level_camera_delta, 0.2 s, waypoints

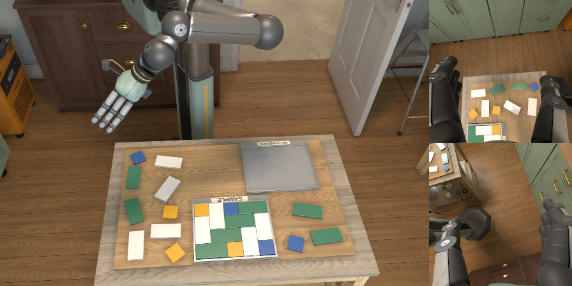R -670 730 1576, -9 80 -60, -99 1 16, 126, tips 0 -75 145, 23 74 147, 0 74 147, -23 74 147. L -293 775 817, -67 74 -7, 6 15 99, 126, tips 0 76 145, 23 -74 147, 0 -74 147, -23 -74 147. Base. Camera 2063, 0 75 66, 100 0 0

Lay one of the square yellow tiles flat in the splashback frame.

R500500500 L487512490487503491500 B500500500
